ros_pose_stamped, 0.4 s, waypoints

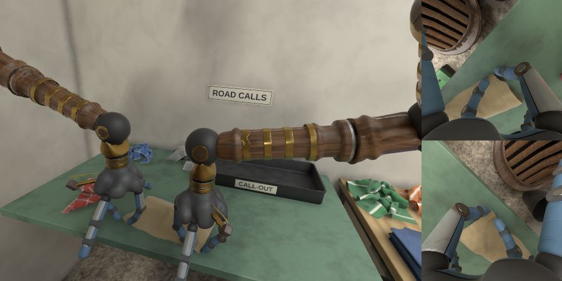R 360 -81 25, 0 1 -100, -1 100 1, 22, tips 0 -21 179, 144 0 160, 0 21 179, -146 0 157. L 383 163 26, 0 0 -100, 0 100 0, 23, tips 0 22 179, 146 0 158, 0 -21 178, -146 0 157. Base. Camera -42 -196 485, 90 22 -36, 26 -96 6
right_pose: {position: {x: 0.3598, y: -0.0811, z: 0.0253}, orientation: {x: -0.003, y: 1.000, z: 0.003, w: 0.001}}
right_gripper: {position: 0.0224}
right_thumb: {thumb_x: 0.0000, thumb_y: -0.0211, thumb_z: 0.1789}
right_index: {index_x: 0.1439, index_y: 0.0001, index_z: 0.1596}
right_middle: {middle_x: 0.0001, middle_y: 0.0209, middle_z: 0.1789}
right_ring: {ring_x: -0.1464, ring_y: 0.0000, ring_z: 0.1570}
left_pose: {position: {x: 0.3831, y: 0.1629, z: 0.0255}, orientation: {x: 0.001, y: -1.000, z: 0.001, w: 0.001}}
left_gripper: {position: 0.0232}
left_thumb: {thumb_x: 0.0000, thumb_y: 0.0216, thumb_z: 0.1787}
left_index: {index_x: 0.1456, index_y: -0.0001, index_z: 0.1579}
left_middle: {middle_x: -0.0003, middle_y: -0.0212, middle_z: 0.1785}
left_ring: {ring_x: -0.1463, ring_y: -0.0002, ring_z: 0.1574}
base: {forward: 0.0000, left: 0.0000, turn_left: 0.000}

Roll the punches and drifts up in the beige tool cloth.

right_pose: {position: {x: 0.3490, y: -0.1018, z: 0.0482}, orientation: {x: -0.003, y: 1.000, z: 0.003, w: 0.000}}
right_gripper: {position: 0.0703}
right_thumb: {thumb_x: 0.0000, thumb_y: -0.0472, thumb_z: 0.1789}
right_index: {index_x: 0.1460, index_y: 0.0001, index_z: 0.1576}
right_middle: {middle_x: 0.0001, middle_y: 0.0476, middle_z: 0.1787}
right_ring: {ring_x: -0.1457, ring_y: 0.0000, ring_z: 0.1576}
left_pose: {position: {x: 0.3689, y: 0.1871, z: 0.0478}, orientation: {x: 0.002, y: -1.000, z: 0.000, w: 0.001}}
left_gripper: {position: 0.0720}
left_thumb: {thumb_x: 0.0000, thumb_y: 0.0478, thumb_z: 0.1787}
left_index: {index_x: 0.1461, index_y: -0.0001, index_z: 0.1580}
left_middle: {middle_x: -0.0003, middle_y: -0.0480, middle_z: 0.1783}
left_ring: {ring_x: -0.1463, ring_y: -0.0002, ring_z: 0.1575}
base: {forward: 0.0000, left: 0.0001, turn_left: 0.000}
